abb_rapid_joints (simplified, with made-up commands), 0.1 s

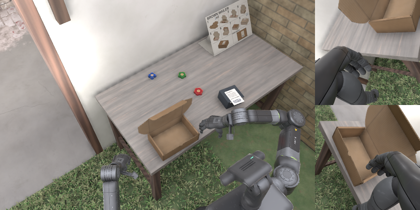R joints 89 55 -62 127 80 -78 31, 419 -139 984, 0 -1 -100, 77 64 0, 80, tips 15 -1 124, 21 94 126, 4 94 126, -13 95 122, -27 95 107. L joints 48 58 -21 103 79 -82 -14, 500 321 911, 0 0 -100, -76 65 0, 40, tips 15 -19 124, 21 -74 125, 4 -74 126, -12 -75 121, -28 -77 109. Torso joints 217. Base. Camera -31 387 2153, 52 -26 -81, -49 -87 -3
T_ROB_R: MoveAbsJ [88.8,55.3,-62.1,127.2,80.0,-78.2,31.1], v10, fine, tool0;
T_ROB_R: g_MoveTo 79.9;
T_ROB_R: Set_thumb [14.6,-1.0,124.4];
T_ROB_R: Set_index [20.9,93.7,125.8];
T_ROB_R: Set_middle [3.6,94.1,125.7];
T_ROB_R: Set_ring [-12.6,94.6,121.7];
T_ROB_R: Set_little [-27.4,94.8,107.1];
T_ROB_L: MoveAbsJ [48.3,58.0,-21.1,103.0,79.3,-81.9,-13.6], v10, fine, tool0;
T_ROB_L: g_MoveTo 39.8;
T_ROB_L: Set_thumb [15.2,-19.2,124.3];
T_ROB_L: Set_index [20.6,-73.7,125.4];
T_ROB_L: Set_middle [3.8,-74.4,125.6];
T_ROB_L: Set_ring [-12.2,-74.8,121.2];
T_ROB_L: Set_little [-27.5,-76.8,109.2];
Set_torso [217.1];
Set_base [0.0,0.0,0.0];

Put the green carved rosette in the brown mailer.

T_ROB_R: MoveAbsJ [88.5,55.6,-62.0,127.1,80.2,-77.8,30.7], v40, fine, tool0;
T_ROB_R: g_MoveTo 79.8;
T_ROB_R: Set_thumb [14.7,-0.9,124.4];
T_ROB_R: Set_index [20.9,93.9,125.7];
T_ROB_R: Set_middle [3.7,94.3,125.7];
T_ROB_R: Set_ring [-12.5,94.5,121.6];
T_ROB_R: Set_little [-27.6,96.2,106.9];
T_ROB_L: MoveAbsJ [48.5,57.8,-21.3,103.0,79.1,-82.0,-13.4], v20, fine, tool0;
T_ROB_L: g_MoveTo 39.9;
T_ROB_L: Set_thumb [14.9,-18.7,124.3];
T_ROB_L: Set_index [20.6,-73.4,125.3];
T_ROB_L: Set_middle [3.8,-74.0,125.5];
T_ROB_L: Set_ring [-12.1,-74.2,121.2];
T_ROB_L: Set_little [-27.1,-77.3,109.1];
Set_base [4.5,-17.1,1.2];
